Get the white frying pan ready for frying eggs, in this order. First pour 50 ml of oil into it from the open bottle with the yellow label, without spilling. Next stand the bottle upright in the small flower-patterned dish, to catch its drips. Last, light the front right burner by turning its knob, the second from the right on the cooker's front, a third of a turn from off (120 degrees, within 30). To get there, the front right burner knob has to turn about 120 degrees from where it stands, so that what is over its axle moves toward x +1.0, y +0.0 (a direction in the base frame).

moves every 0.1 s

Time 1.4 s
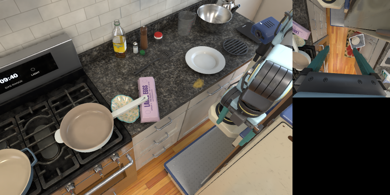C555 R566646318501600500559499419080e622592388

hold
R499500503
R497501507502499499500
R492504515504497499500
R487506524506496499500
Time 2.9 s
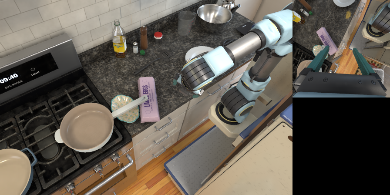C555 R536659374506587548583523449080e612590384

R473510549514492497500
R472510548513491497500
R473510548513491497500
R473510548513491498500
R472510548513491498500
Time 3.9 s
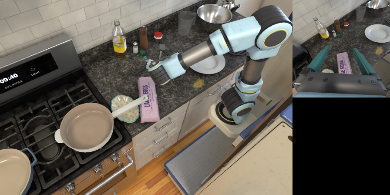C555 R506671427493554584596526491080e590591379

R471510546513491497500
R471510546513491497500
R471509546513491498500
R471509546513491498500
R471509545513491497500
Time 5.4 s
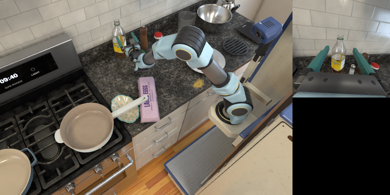C555 R466685491460500592592500540080e536617392

hold
R500499500
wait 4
R501498499
hold
hold
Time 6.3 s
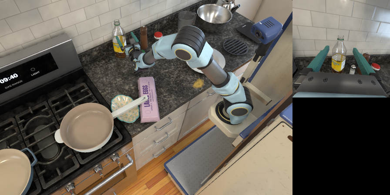C555 R466685491460500592592500540080e536617393

R500499501500500500488
R499499504
R497500508
R493500516
R489500523
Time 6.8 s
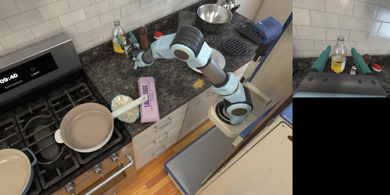C555 R464685495460500592592500540068e535619395

R487500529
R486500532
R486500532
R487500530
R488499527
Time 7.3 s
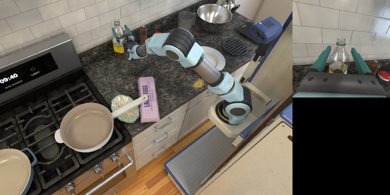C555 R456685512460500592592500540068e529628404

R489499525
R491499522
R493499518
R495499512
R497499507
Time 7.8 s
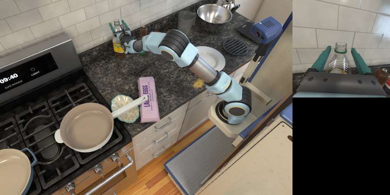C555 R451686524460500592592500540068e526634410

hold
R501499501
hold
hold
R501499499501500500460
R501499499501500500460
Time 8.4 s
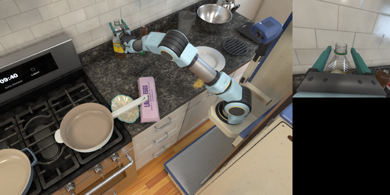C555 R451685524460500592592500540061e526635411

R501499500500500500460
R501499500500500500460
R501499500500500500460
R500499500500500500461
hold
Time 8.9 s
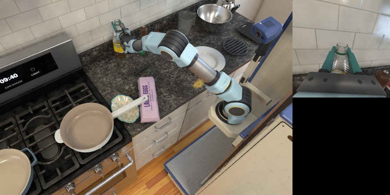C555 R450685524460500591591500540036e526635411

hold
hold
R501495499
R501490499
R501482500
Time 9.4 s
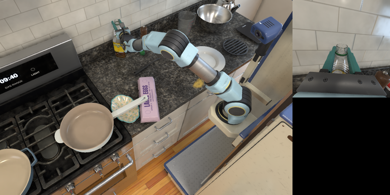C555 R450683524460500591591500540033e526634410

R501476500
R501477500
R501485500
R501491500
hold
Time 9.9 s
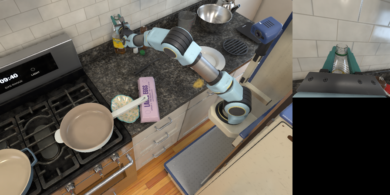C555 R450676525460500591591500540033e529630409

hold
hold
hold
R501495497
R500491494
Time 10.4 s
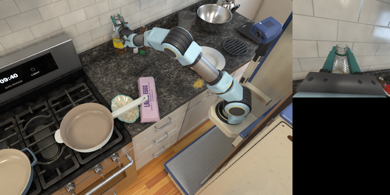C555 R450675524460500591591500540033e529630409

R499485489
R499481483
R498479474501499499500
R496482467503498497500
R494487460504497496500
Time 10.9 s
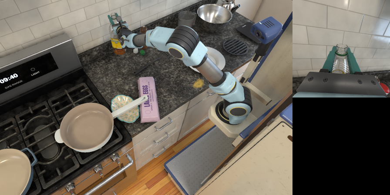C555 R449667513458499591591496542033e532623400

R493493455505496495500
R493499451507495493500
R493503449508494492500
R492506447507493492500
R492506447507493491500
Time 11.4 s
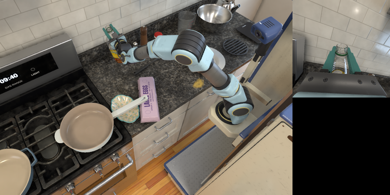C555 R444667482447495585583476550033e536617387

R492506447508494491500
R492506447508494491500
R492507447508493491500
R492506447508493491500
R492507447508494491500
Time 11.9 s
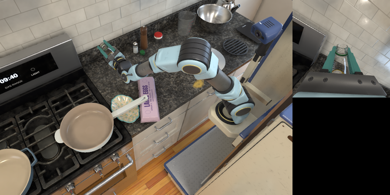C555 R439672452436493576570455555033e538615374

R492507446508494491500
R492507446509493491500e505499482
R493506447509493491500
R493506447509494491500
R492507446508494491500
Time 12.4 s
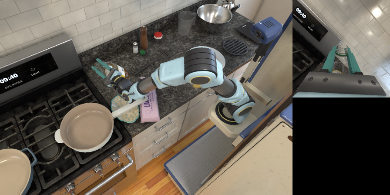C555 R435676422426494567554436554033e541615362

R492507447508493491500
R492507447509493491500
R492508448509493491500
R492508449509494490500
R494509456510495490500
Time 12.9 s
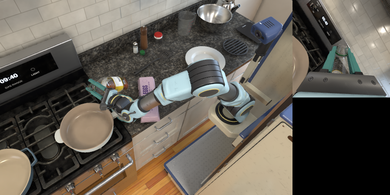C555 R431681394418498557536420548033e544616351

R494510463511495490500
R494511474512496491500
R495513481513498491500
R496515488513499491500
R496515492514500491500
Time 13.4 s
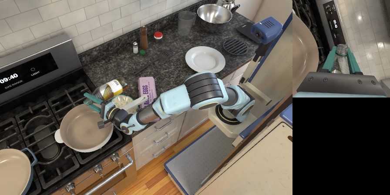C555 R428689382415500553519407530033e542621343

R496516495514500491500
R497515494513500491500
R498512495512500492500
R498509496511500493500
R499506498509500495500
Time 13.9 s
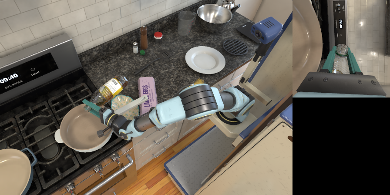C555 R426697379415500553506401510033e539628337

R499504498507500496500
R500502499505500497500
R500500500504500497500
R501499500505500497500
R501499500505500497500
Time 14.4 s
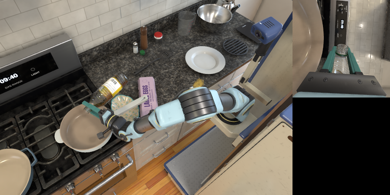C555 R426698378415500553502400502033e538630335

R500500500504500497500
R500500501504500497500
R501499500504500498500
R501499500504500498500
hold
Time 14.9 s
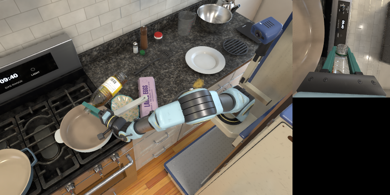C555 R426699378415500553499400498033e538631335

hold
hold
hold
hold
R501498501
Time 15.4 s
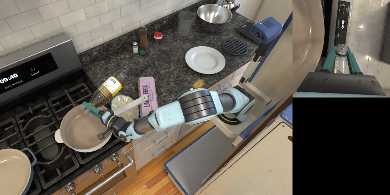C555 R425699378415500553499400498033e538631334

hold
hold
hold
hold
hold
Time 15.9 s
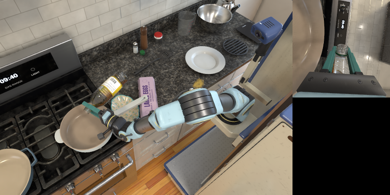C555 R426698378415500553499400498033e538631335

hold
hold
hold
hold
hold
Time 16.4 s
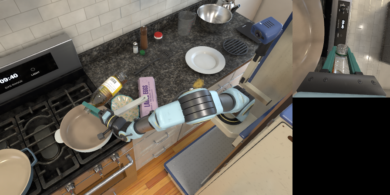C555 R426698378415500553499400498033e538631335

hold
hold
R500498500506500496500
R500497500509500494500e500499500
R500497500507500496500
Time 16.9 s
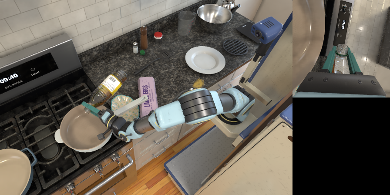C555 R425698378415500553495400492033e538631334

hold
hold
hold
hold
hold
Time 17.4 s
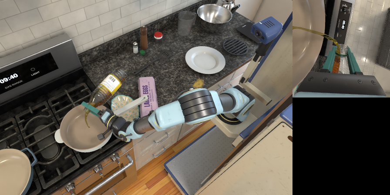C555 R425698378415500553494401490033e538631334

hold
hold
hold
hold
hold
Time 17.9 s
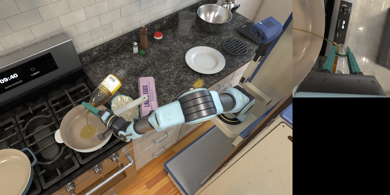C555 R425698378415500553494401490033e538631334

hold
hold
hold
hold
hold
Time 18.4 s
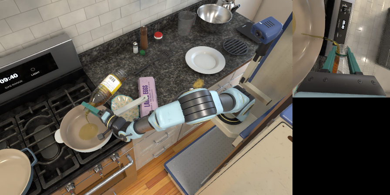C555 R425698378415500553494401490033e538631334

hold
hold
hold
hold
hold
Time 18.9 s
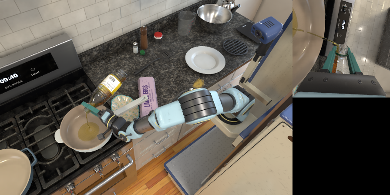C555 R425698378415500553494401490033e538631334

hold
hold
hold
hold
hold
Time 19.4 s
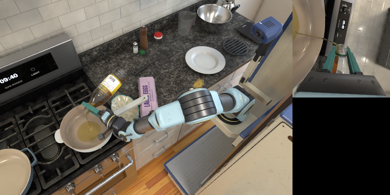C555 R425698378415500553494401490033e538631334

hold
hold
hold
hold
hold
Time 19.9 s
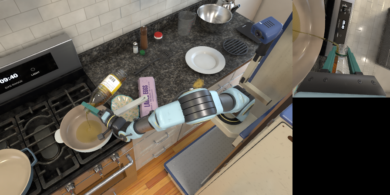C555 R425698378415500553494401490033e538631334

hold
R501499500500500499500
R501499501497500501500
R501500502495500504500
R501500502492500506500
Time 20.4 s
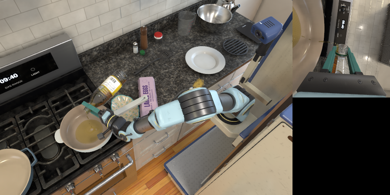C555 R425698379415500553499400497033e538630335

R503497503489500507500
R507489508487501508500
R511482513487501508500
R513478516487501509500
R513477516487502509500
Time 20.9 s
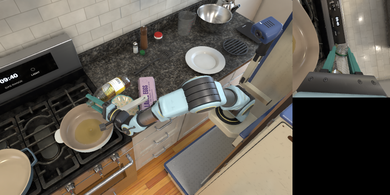C555 R430691384416499555517405525033e541624341

R512478515487502509500
R513478516487502509500
R513478517487502509500
R513478516487502509500
R513479515488501509500
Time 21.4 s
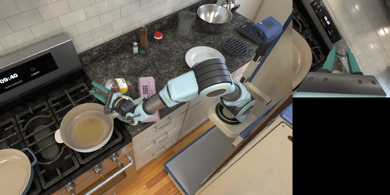C555 R436681392418499558534419548033e548613349

R513480515488501509500
R515483514487502509500
R517486513487502509500
R519489512488502510500
R521491511488502511500
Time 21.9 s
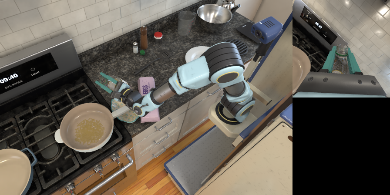C555 R445672399420499560550443565033e556606357

R521493511487502510500
R521493511487502510500
R521494510487502511500
R521494510487502511500
R520495510488502510500
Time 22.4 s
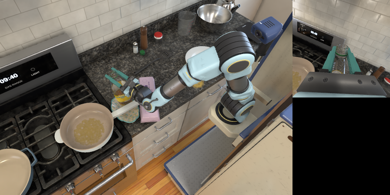C555 R457669405423499564562478575033e563601362

R518498508489501508500
R513505505492501506500
R509510502495501505500
R506515499
R504515498499500500500
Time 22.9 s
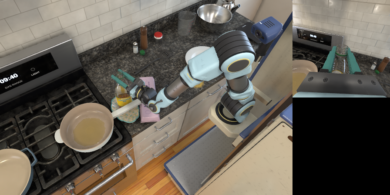C555 R463674406424498565565493576033e563601363

R501512498
R501507499
R501502499500500500500
R501499500
hold
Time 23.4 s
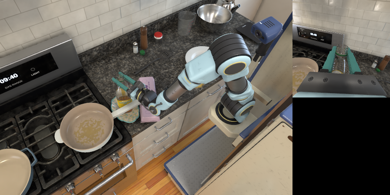C555 R463677406424499565564493576033e560602362

hold
hold
R500499500
hold
R500499500499500501500
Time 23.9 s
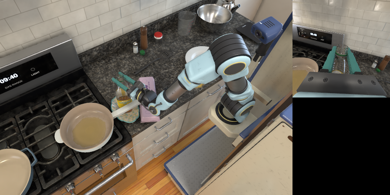C555 R463677406424499565565493576033e560602361

hold
R501499501500500500500
hold
hold
hold
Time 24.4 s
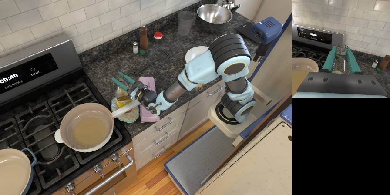C555 R463677406424499565565494576033e560602362

R500499500
R499501499
R499503499
R499504499
R499504499
